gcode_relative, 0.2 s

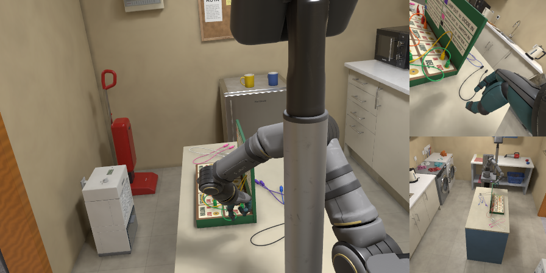R 443 206 129, 18 9 -98, 43 -90 0, 16, tips 13 19 104, 13 59 106, 5 37 62. Base. Camera -456 277 756, 93 1 -37, -3 -100 -9

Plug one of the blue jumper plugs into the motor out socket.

G91 G1 X0.0 Y0.0 Z0.0 A0.0 B0.0 C0.0 S16.1
M100 (base) 2.3 -47.4 0.0
